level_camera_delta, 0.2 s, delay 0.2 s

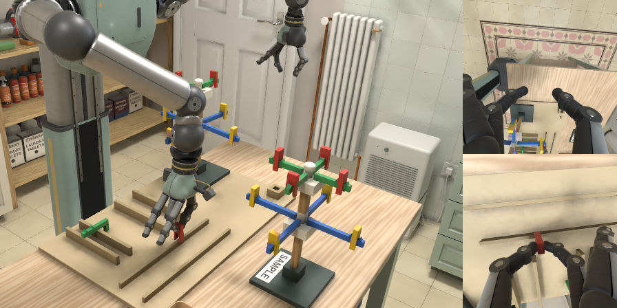R -84 722 1002, -6 99 -10, -58 -12 -81, 4, tips 0 -11 143, 23 93 137, 0 11 146, -23 92 137. L 218 500 1592, -1 100 0, 82 1 -57, 40, tips 0 30 145, 23 -103 129, 0 -28 147, -23 -99 132. Base. Camera 795, 3 46 89, 100 -6 0

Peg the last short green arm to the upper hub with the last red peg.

R416462495500500500496t500538471i500496502m500446445r500492505 L500500500500500500501t500500500i500500500m500500501r500496497 B500500500
